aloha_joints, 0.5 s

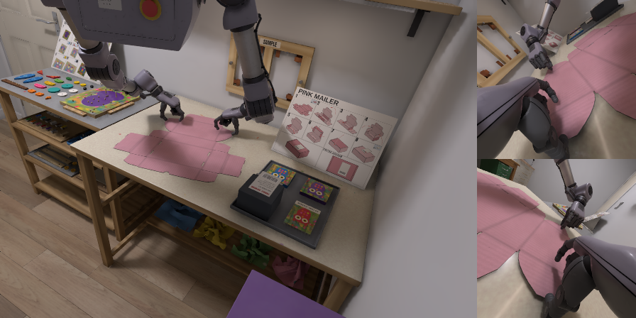R joints 2 21 59 -105 68 73, 395 -244 18, 5 16 -99, 30 94 17, 40, tips 13 8 116, 24 82 116, 5 43 74, -11 40 66, -27 38 60. L joints 23 -4 38 -134 72 67, 448 9 19, -1 -16 -99, 10 98 -17, 40, tips 13 -8 116, 24 -82 116, 5 -43 74, -11 -40 66, -27 -38 59. Torso joints 691. Base. Camera -786 -241 676, 82 -6 -56, 1 -99 12
[0.395, -0.065, 0.669, -2.344, 1.258, 1.162, 0.42, 0.013, -0.008, 0.116, 0.024, -0.082, 0.116, 0.005, -0.043, 0.074, -0.011, -0.040, 0.066, -0.027, -0.038, 0.059, 0.040, 0.363, 1.026, -1.837, 1.186, 1.279, 0.42, 0.013, 0.008, 0.116, 0.024, 0.082, 0.116, 0.005, 0.043, 0.074, -0.011, 0.040, 0.066, -0.027, 0.038, 0.060, 0.691, 0.000, 0.000, 0.000]

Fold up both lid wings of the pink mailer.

[0.329, -0.111, 0.883, -2.407, 1.351, 1.289, 0.27, 0.015, -0.014, 0.114, 0.024, -0.082, 0.116, 0.005, -0.043, 0.074, -0.011, -0.040, 0.066, -0.027, -0.038, 0.060, 0.008, 0.356, 1.201, -1.885, 1.219, 1.430, 0.26, 0.015, 0.016, 0.113, 0.024, 0.082, 0.116, 0.005, 0.043, 0.074, -0.011, 0.041, 0.066, -0.027, 0.038, 0.060, 0.692, 0.000, 0.000, 0.000]
